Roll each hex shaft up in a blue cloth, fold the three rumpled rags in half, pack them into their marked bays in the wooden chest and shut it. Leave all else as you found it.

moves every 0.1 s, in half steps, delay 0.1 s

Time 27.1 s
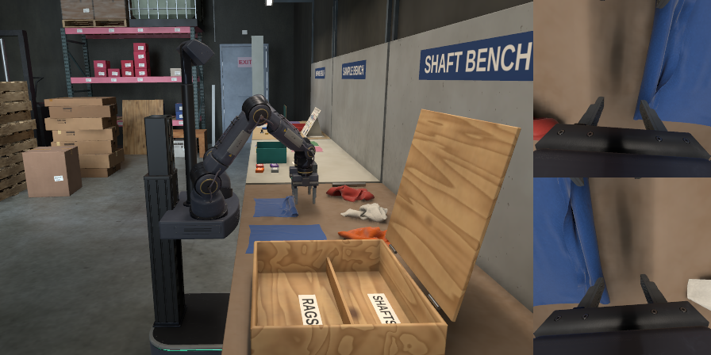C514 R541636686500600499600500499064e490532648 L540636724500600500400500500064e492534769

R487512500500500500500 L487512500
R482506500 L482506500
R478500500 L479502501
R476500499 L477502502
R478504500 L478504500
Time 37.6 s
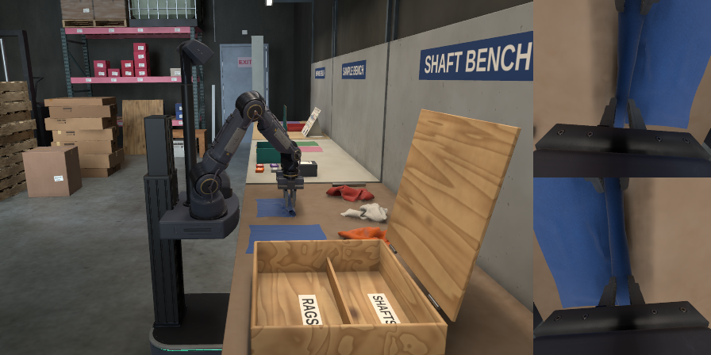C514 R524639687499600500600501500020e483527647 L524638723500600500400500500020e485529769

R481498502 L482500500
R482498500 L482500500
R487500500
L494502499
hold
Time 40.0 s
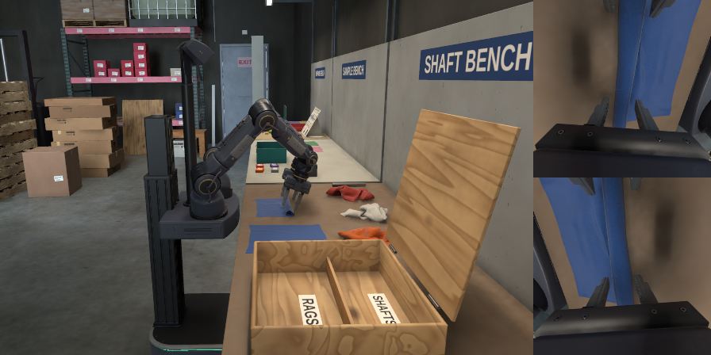C514 R523640687466594500594534500046e495536647 L523640723467594500406467500046e497539768

R492510498 L493510501
hold
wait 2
R500498500500500500460 L498498499500500500460
R500498500500500500460 L498498499500500500460
R497498501500500500460 L498498499500500500460
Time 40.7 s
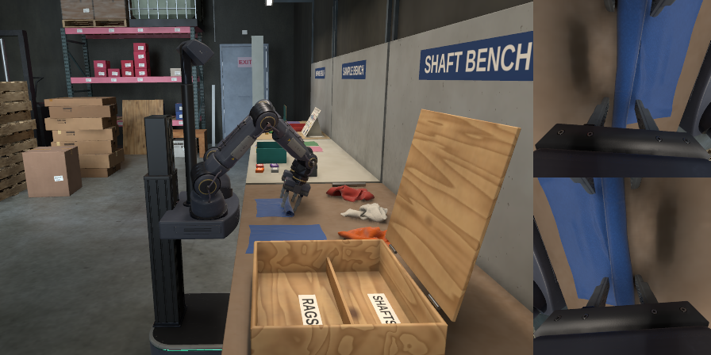C514 R522641687465594500594535500046e496537647 L522641723466594500406466500046e497540768

hold
R497500501500500500460 L500500500500500500461
R500500500 L500500500
hold
hold
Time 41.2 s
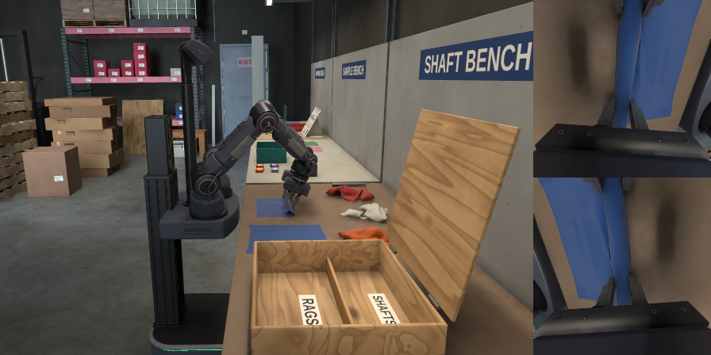C514 R522641687465594500594535500025e496537647 L522641723466594500406466500025e498540768

hold
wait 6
R496498500500500487500 L496500500500500487500
R496498500500500473500 L494498499500500473500
R493498501500500464500 L493498501500500464500
R494496499499500466500 L493498501499500466500
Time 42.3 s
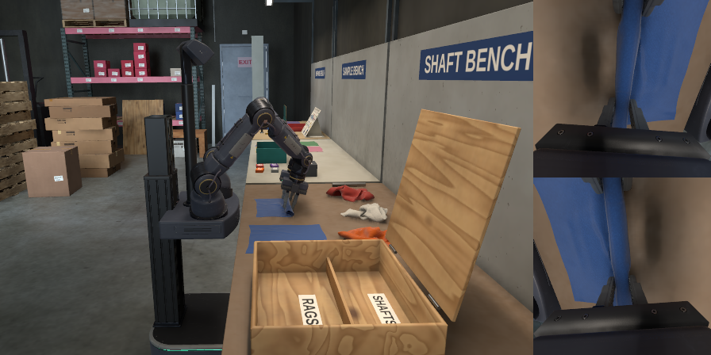C514 R522641687480598500598520500025e490532646 L522641723481598500402481500025e492535768

R494496499499500466500 L495498502499500466500
R496498500499500466500 L496498500501500467500
R494498499499500466500 L495498502501498467500
R494498499499500468500 L495496502501500467500
R494498499499500468500 L495496502501500467500
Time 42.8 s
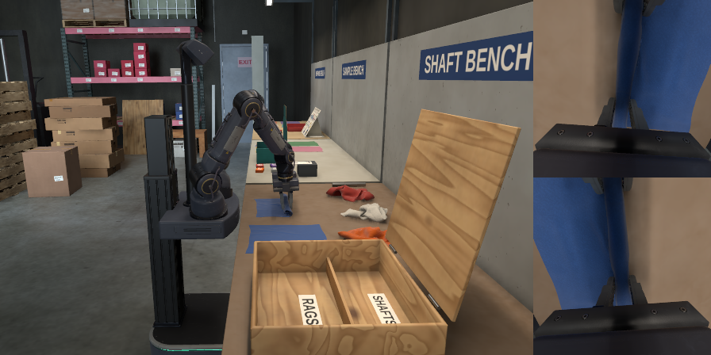C514 R521641687511599500599489500025e479524649 L521641723511599500401511500025e481526766

R495498497499500466500 L495498502501498467500
R495498497499500466500 L493498501501498467500
R494498499500500469500 L493498501500500469500
R494498499498500481500 L496498500501500480500
hold
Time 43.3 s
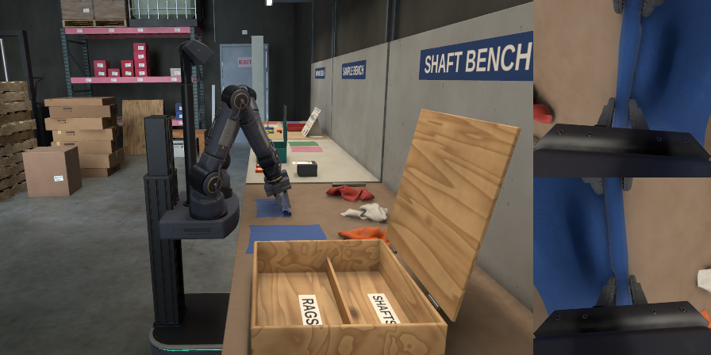C514 R519641687537593500593463500025e468519660 L520641723537593500407537500025e473521758

hold
R500498500500500500500
R498498499
R498498499500500500515 L497498501500500500515
hold
hold
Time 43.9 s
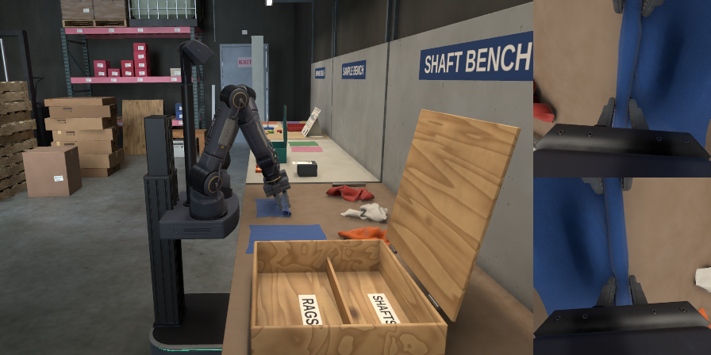C514 R520641687536593500593464500025e468519660 L520641723537593500407537500027e473521758

hold
hold
hold
hold
hold
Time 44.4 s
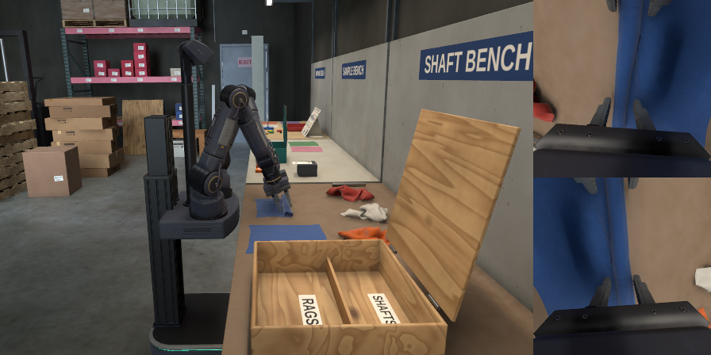C514 R520641687536593500593464500040e468519660 L520641723537593501407537500040e473521758

hold
R498500499500500509500 L500500500500500509500
R498500499500500522500 L499500502500500522500
R498500499500500531500 L500500500500500531500
R497500501501500534500 L496500498501500534500
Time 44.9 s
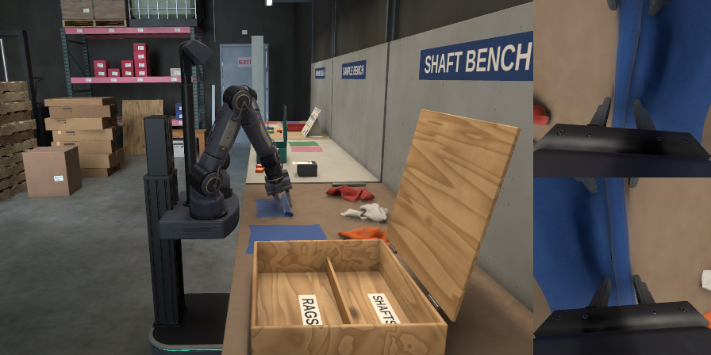C514 R520641687524597499597476500040e474521653 L520641723525597501403525500040e476523762

R496500500500500536500 L495498497500500536500
R496498500501500534500 L496498500499500533500
R496498500501500534500 L497500501499500533500
R497500501501500534500 L496500500501500534500
R497500501501500534500 L496500498501500534500
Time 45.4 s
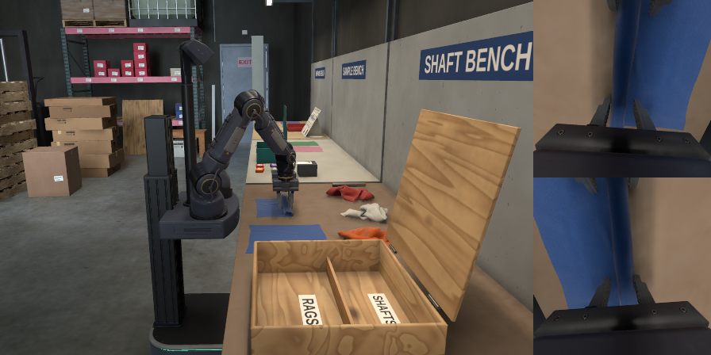C514 R519641687493600499600507500040e484528647 L519641723494600501400494500040e486530768

R496500500501500534500 L496500498499500533500
R496500500501500534500 L496500498498500535500
R497502501501500532500 L497500501499500533500
R498500499500500522500 L497500501500500522500
R496500498500500509500
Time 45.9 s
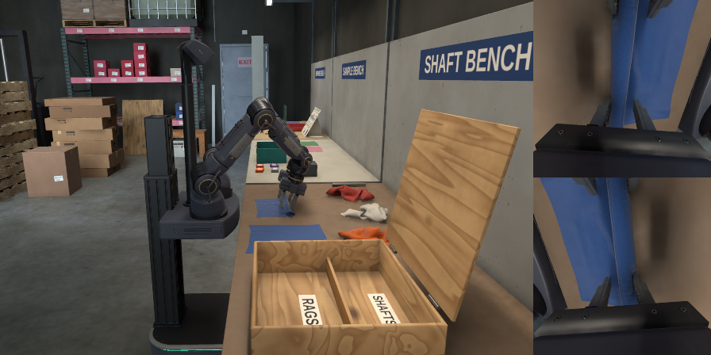C514 R519641687466594500594534500040e494536646 L519641723466594500406466500040e496538768

hold
hold
hold
R500500500500500500460 L500500500500500500460
hold
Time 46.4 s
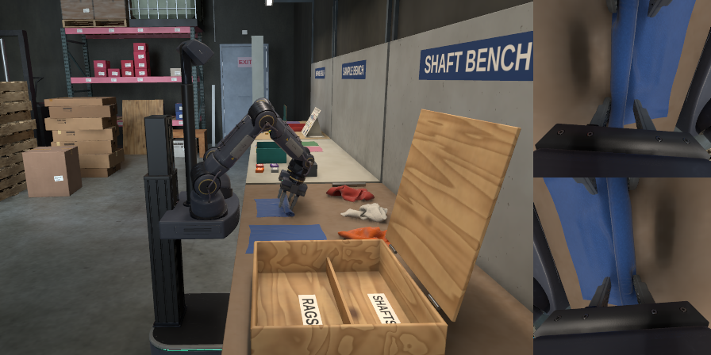C514 R519641687465594500594535500040e495536646 L519641723466594500406466500040e496538768

hold
hold
hold
hold
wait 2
R496498500500500487500 L496498500500500487500
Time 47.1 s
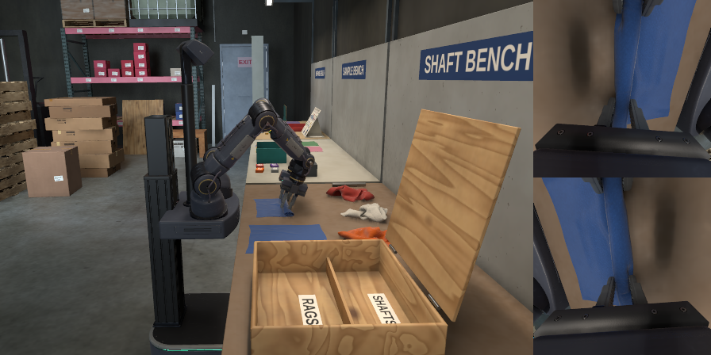C514 R519641687465594500594535500025e495536646 L519641723466594500406466500025e496538768

R493496501498500472500 L494498499501500471500
R491496500500502464500 L491496500500500464500
R493496501500502464500 L494496499500498464500
R496496500499500466500 L496496500499498466500
R496496500499500466500 L496496500501500467500
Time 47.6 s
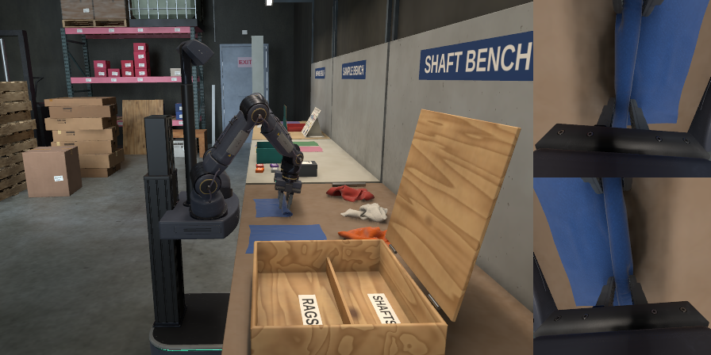C514 R518641687490600500600510500025e484527646 L518641723491600500400491500025e485529768

R496496500499500466500 L495496502501500467500
R496496498499500466500 L496496500500500464500
R494498499499500466500 L495498502500498464500
R494498499499502466500 L495498502501498467500
R494498499499502466500 L495498502501500467500
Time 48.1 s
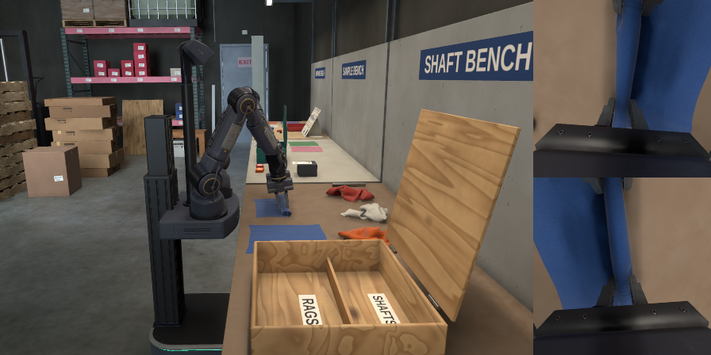C514 R517641687521598500598479500025e472521652 L517641723522598500402522500025e475522762

R494498499500500469500e446482571 L493498501500500469500
R494498499499500479500 L493498501501498480500
hold
L500498500
L500498500500500500500
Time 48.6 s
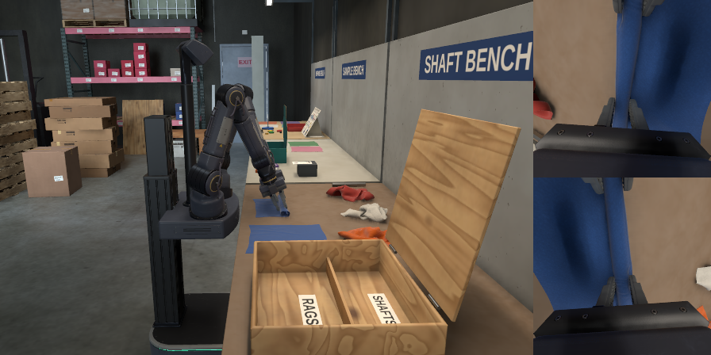C514 R516641687539592500592461500025e465518663 L516641723539592501408539500025e470520756

hold
hold
R498498499500500500515 L498498499500500500515
hold
hold
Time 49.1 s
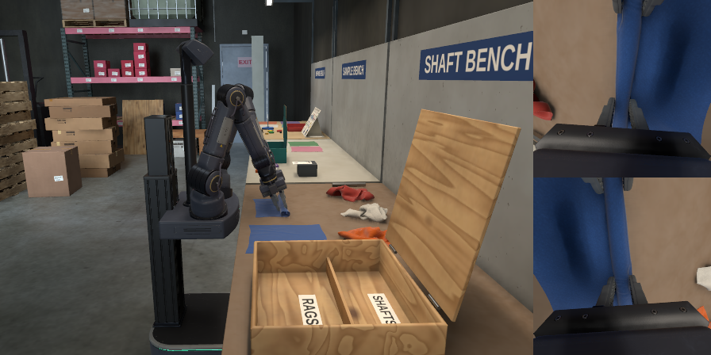C514 R516641687538592500592462500025e465518663 L516641723539592500408539500030e470520756

hold
L497498501
hold
hold
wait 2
R498498499500500509500 L500500500500500509500
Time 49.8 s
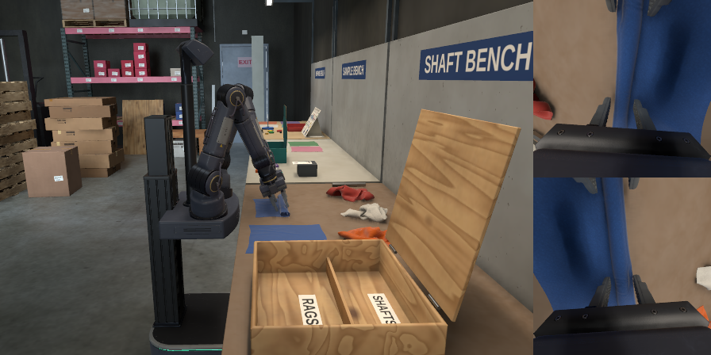C514 R516641687538592500592462500040e465518663 L516641723539592501408539500040e470520756

R498498499500500522500 L500500500500498522500
R498500499500502531500 L500498500500498531500
R497500501501500534500 L496498498500500536500
R496498500500500536500 L494500499500502536500
R496498500501500537500 L496500500500502536500
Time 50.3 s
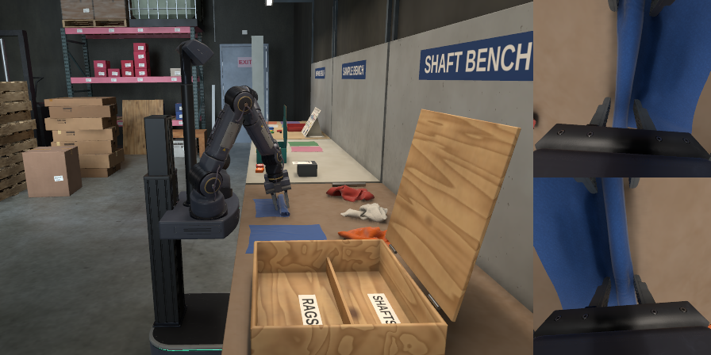C514 R516641687513599499599487500040e475522650 L516641723514599501401514500040e477524764

R496500500502500535500 L496500500501500534500
R497500501501500534500 L496500498500500536500
R497500501501500534500 L496500498499500533500
R497500501501500534500 L497500501498500535500
R496500500501500534500 L496500500499500533500
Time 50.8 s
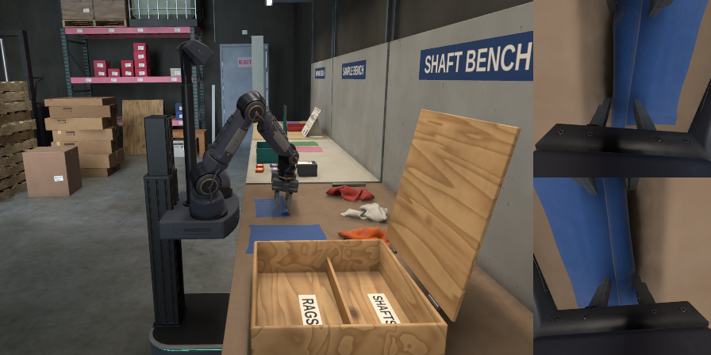C514 R516641687482598500598518499040e486529646 L516641723483598500402483500040e488531767

R496502500501500534500 L496500500501500534500
R497500501501500525500 L496500498501500525500
R498500499
hold
R496500498500500500500 L497498501500500500500
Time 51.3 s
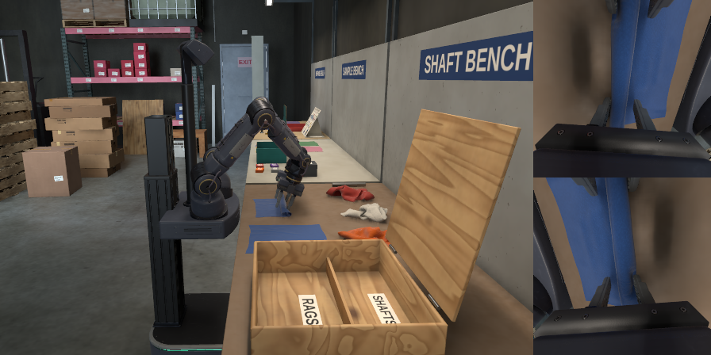C514 R515641687466594500594534500040e493534646 L515641723466594500406466500040e494536767

L500500500
L500500500
hold
R498498499500500500460 L497498501500500500460
hold
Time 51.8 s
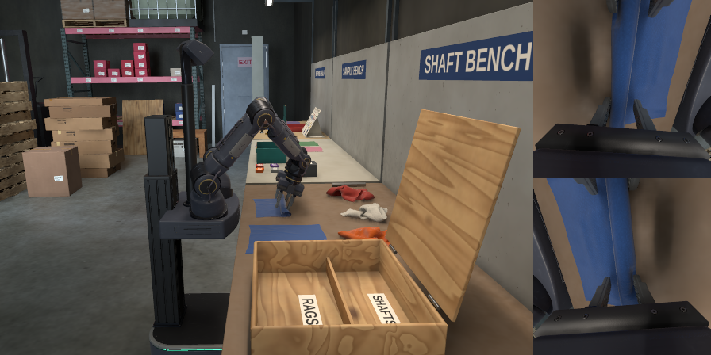C514 R515641687465594500594535500040e493534646 L515641723465594500406465500040e494536767

hold
hold
L498500499
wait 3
R497498501498500486500 L496498500501500485500
R495498502498500472500 L496498500501500471500
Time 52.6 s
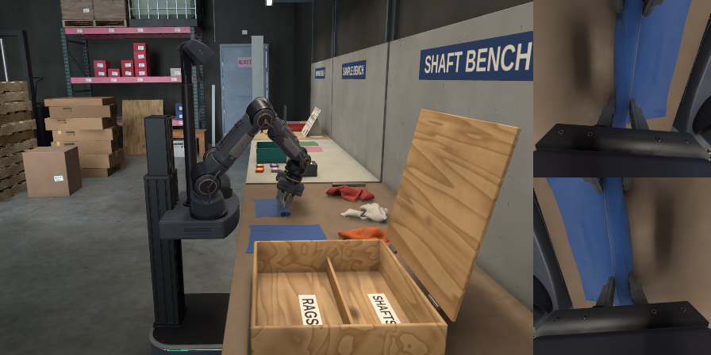C514 R515641687466594500594534500025e492533646 L515641723466594500406466500025e493535767

R493498501500500464500 L494498499500500464500
R493496501500500464500 L494496499499500466500
R494496499499500466500 L494496499499498466500
R496496500499502466500 L496496500499498466500
R496498500499500466500 L496496500500500464500
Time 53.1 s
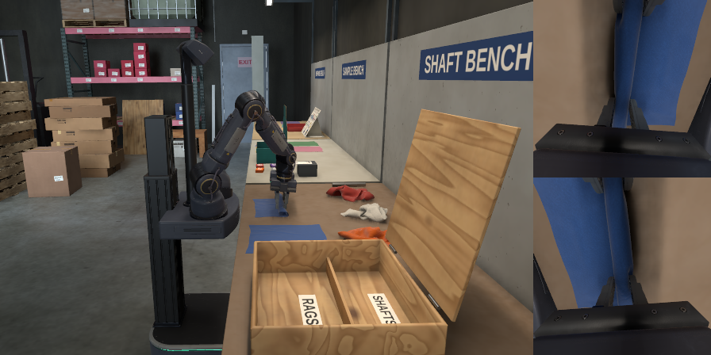C514 R514641687496600500600504500025e480525647 L514641723496600500400496500025e481526766

R496498500500500464500 L495496502502500465500
R494496499499500466500 L493498501501498467500
R494498499499502466500 L495498502499500466500
R494498499499502466500 L495498502500500464500
R493498501500500469500 L493498501500498469500
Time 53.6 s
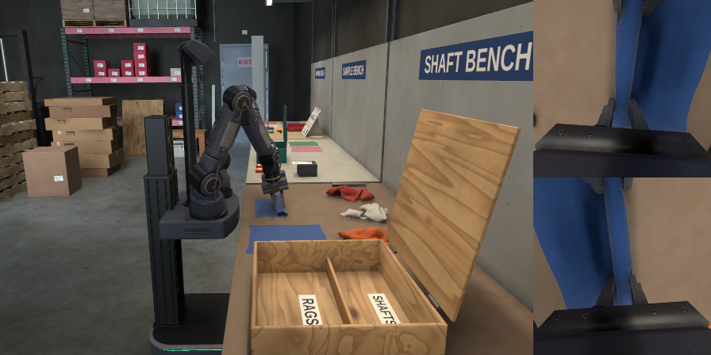C514 R513641687527596500596473500025e468519656 L513641723528596500404528500025e470520759

R494498499501500480500 L494498499501498480500
hold
hold
hold
hold
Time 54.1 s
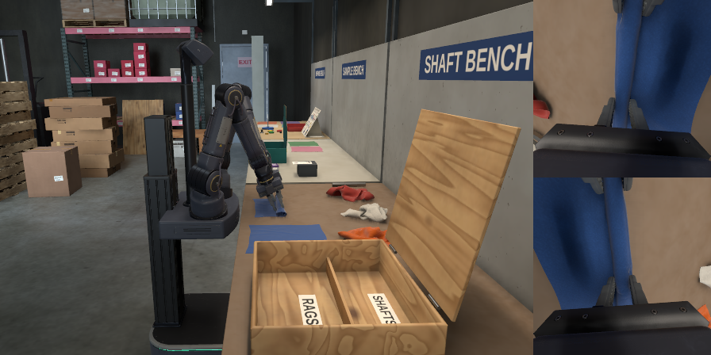C514 R513641687538592500592462500025e463518662 L513641723539592501408539500025e468519754

R497498501500500500514 L497498501500500500515
hold
hold
hold
hold
R498498499
